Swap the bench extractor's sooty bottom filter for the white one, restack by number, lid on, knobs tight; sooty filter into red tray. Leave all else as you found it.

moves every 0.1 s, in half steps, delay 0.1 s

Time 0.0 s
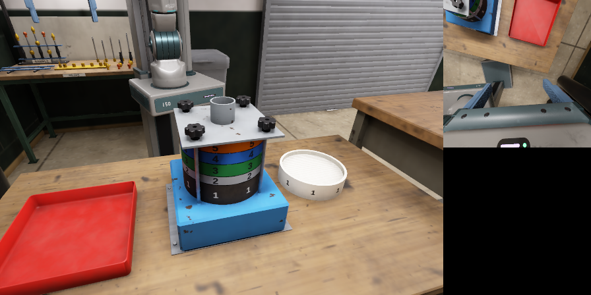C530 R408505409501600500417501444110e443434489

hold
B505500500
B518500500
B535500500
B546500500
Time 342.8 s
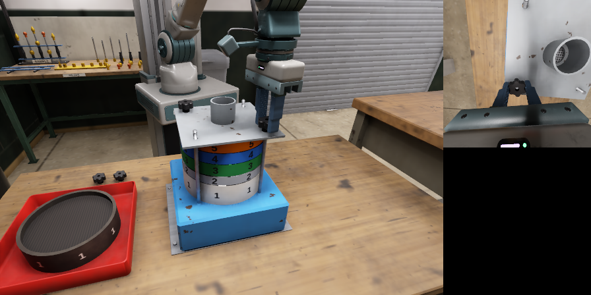C530 R523549359501600501467500595033e496457436

R500498500499620502500
R500498500499612502500
R500498500499596502500
R500498500498568500500
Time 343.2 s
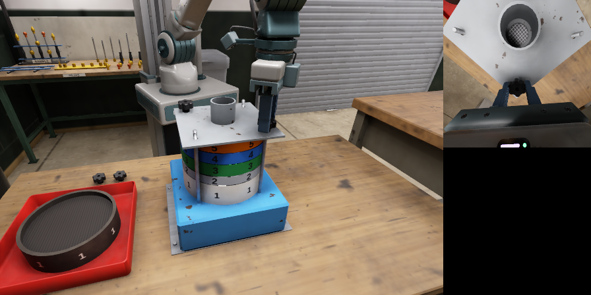C530 R523549359501600501548499588033e501459438

R498498500498538500500
R498498500498520500500
R498498500499514502500
R500498500499514502500
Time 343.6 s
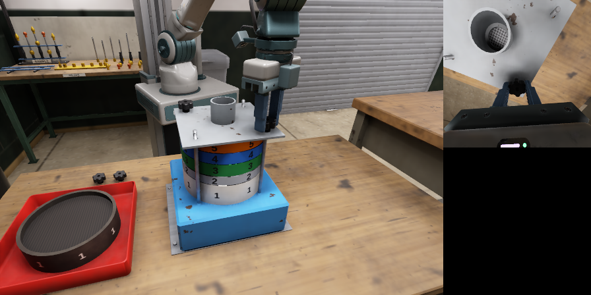C530 R523549359501600500572499570033e504459439

R500498500498514500500
hold
hold
R500498500500508500514
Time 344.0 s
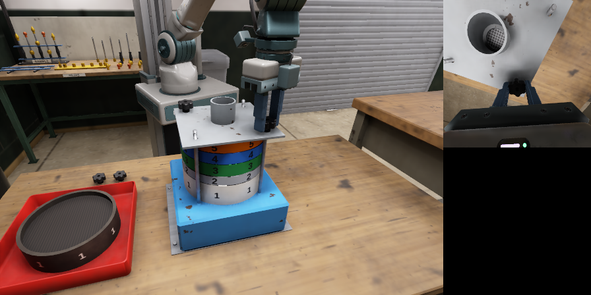C530 R523549359501600500575499566033e504460439

hold
hold
hold
R500486500
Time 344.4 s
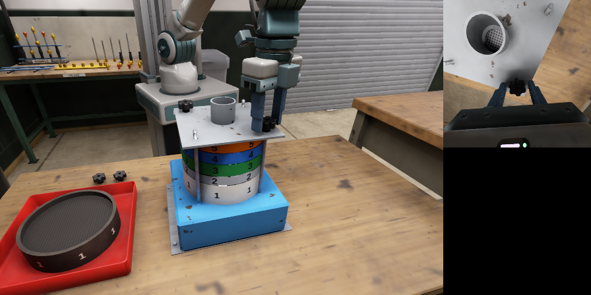C530 R523549359501600500577499564047e504460439

R498460500
R486438503500492500500
R465430507500478500500
R435442512500468502500
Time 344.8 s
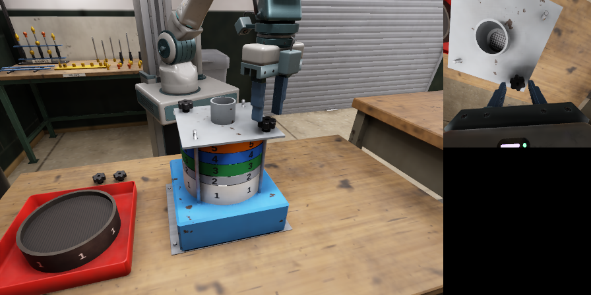C530 R522541360501600500575500566047e502457441

R402464520500460502500
R383486525500456500500
R379500528500456500500
R382512530502456500500
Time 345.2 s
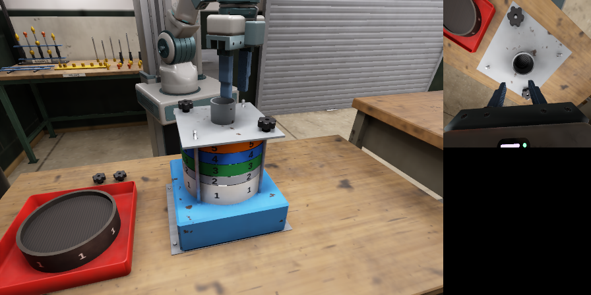C530 R507533363500600500558500582047e490448446

R382520532502456501500
R382528532500456502500
R385532533500454500500
R387538535500454500500
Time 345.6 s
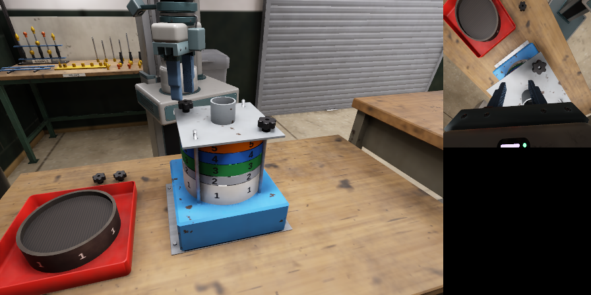C530 R481536369500600500528500596047e478442450

R389542534500456502500
R391548536500456502500
R394552537502456501500
R396558536502454500500
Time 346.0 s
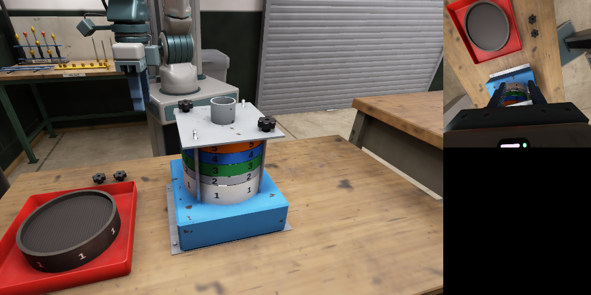C530 R454546377500600499491501600047e468440450

R400562536500454500500
R404568536500456500500
R410574535500456502500
R414582534500454502500
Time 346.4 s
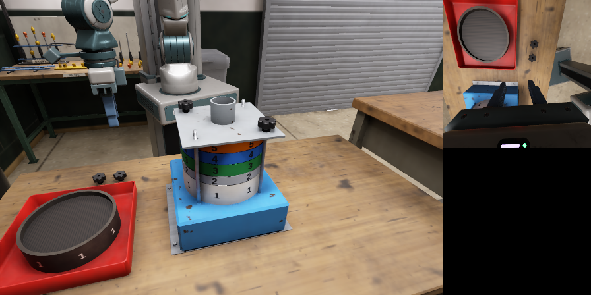C530 R432559385501600500459501591047e460442444

R420588533500454500500
R429596530500456500500
R438602526500456500500
R453604520500456500500
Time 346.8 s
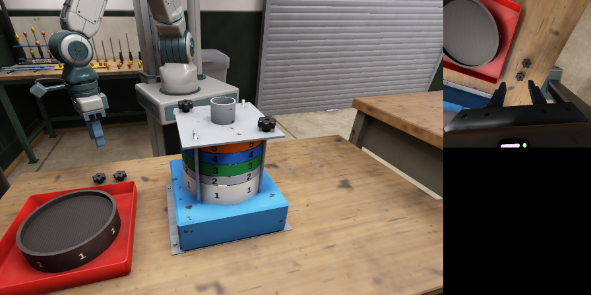C530 R416576391501600500435500576047e446449433

R468602512500460500500
R483584506500468500500
R493556504500478502500
R499528502499488502500
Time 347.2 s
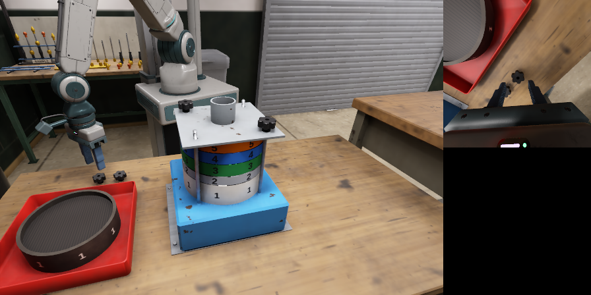C530 R407600394501600500414501551047e431462423

R500510500
hold
hold
hold
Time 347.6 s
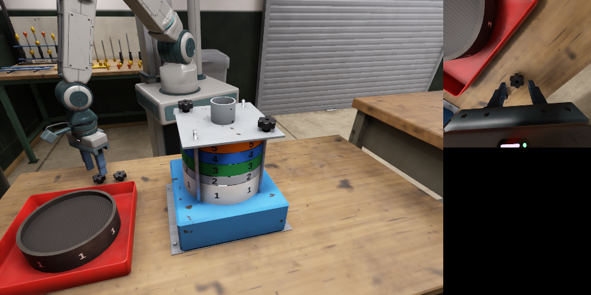C530 R407604395500600500411500546047e429464421

hold
R500526502
R500548502
R500542502
R500520500
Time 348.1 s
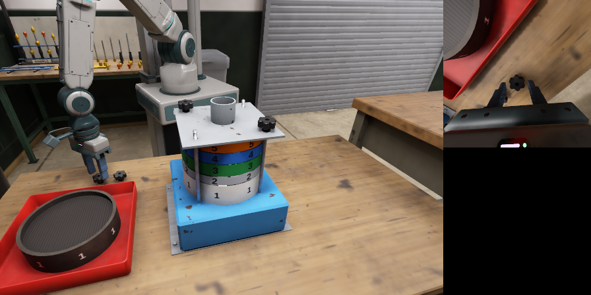C530 R407609395500600500411500546047e427468419

hold
hold
R500500500500500500460
R500500500500500500460
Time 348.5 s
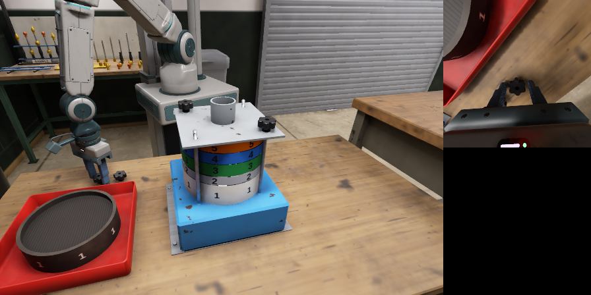C530 R407611395500600500411500546047e425470417

R500500500500500500465
hold
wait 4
R500478500
R502452500500494500500
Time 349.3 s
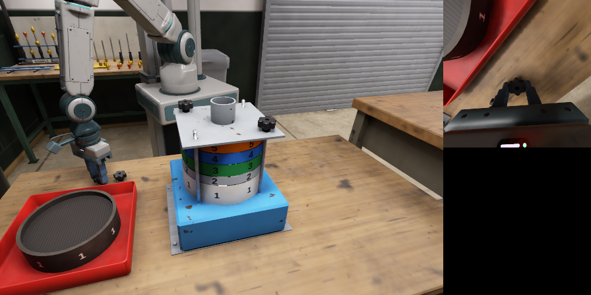C530 R407611395500600500411500546033e425470417

R511420495500464500500
R524400488502432500500
R540394478502418500500
R552398470502414500500
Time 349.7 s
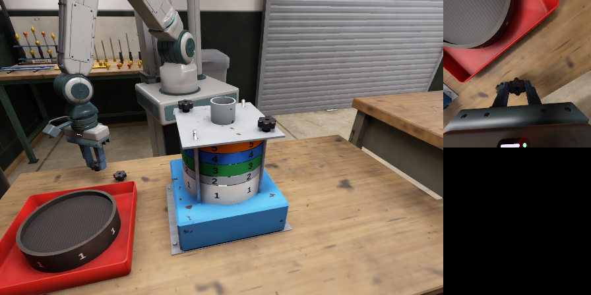C530 R409596393500600500402500522033e431458426

R563408464502414500500
R570414460500414498500
R578420456500414498500
R580426455500414500500
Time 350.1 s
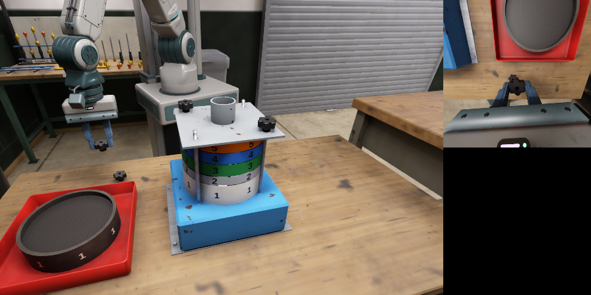C530 R422575386500600500409500459033e439447438

R585432452500414500500
R586434449500416500500
R588438449502416500500
R590442448500414500500
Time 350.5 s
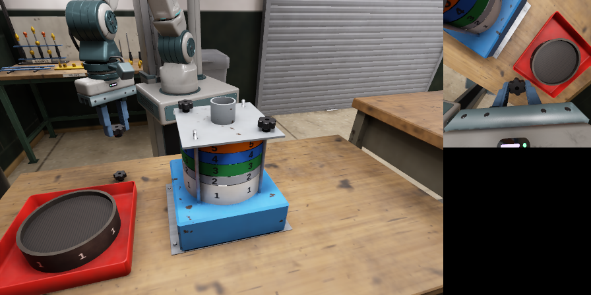C530 R440560376500600500452500412033e444444443

R592446448500414498500
R594448448500414498500
R596452447500414500500
R597458445500414500500
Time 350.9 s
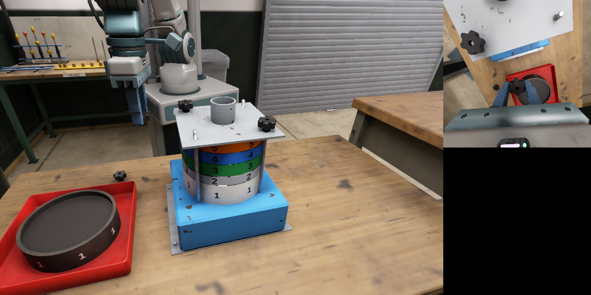C530 R460548365500600500514500401033e447445440

R599464444500414500500
R596474447500418500500
R578494458500432500500
R554510470500450498500
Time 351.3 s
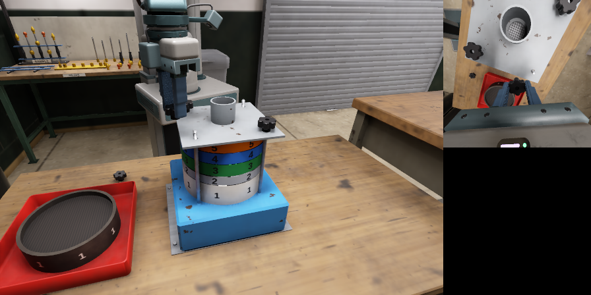C530 R478540355500600500565500424033e451450431

R527510485500474498500
hold
R500500500
hold
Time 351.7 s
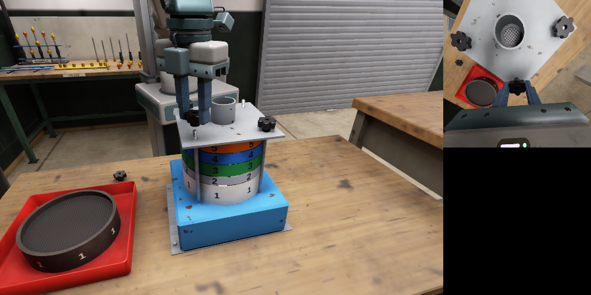C530 R488541350500600500585500447033e453455425

R500500500500500500500
hold
hold
hold
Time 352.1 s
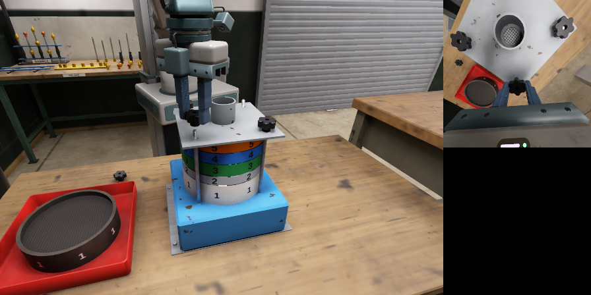C530 R488541350500600500585500447033e453454425

hold
R498504500
R498506500
R500510498
R500510500
